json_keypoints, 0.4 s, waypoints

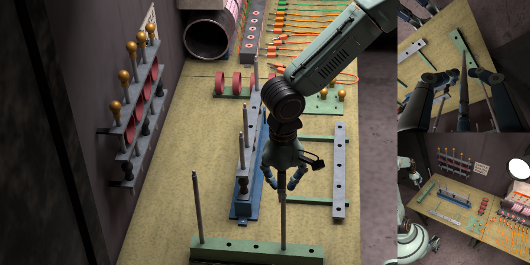R 400 198 257, 0 0 -100, 87 50 0, 21, tips 0 -18 146, 16 9 147, -17 10 146. Base. Camera 322 1302 1319, 18 -76 -63, -98 -17 -8
{"arm": {"points": [400.6, 198.3, 376.9, 382.5, 188.0, 256.9, 418.2, 208.4, 256.8], "thumb": [0.0, -17.7, 146.1], "index": [15.6, 8.8, 146.7], "middle": [-17.4, 9.9, 146.3]}, "base": [0.0, 0.0, 0.000]}

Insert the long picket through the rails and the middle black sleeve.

{"arm": {"points": [400.5, 198.3, 371.3, 389.6, 192.0, 251.3, 411.7, 204.7, 251.4], "thumb": [0.0, -9.2, 146.9], "index": [8.2, 4.8, 146.8], "middle": [-10.4, 6.0, 147.1]}, "base": [-0.2, -0.1, 0.000]}
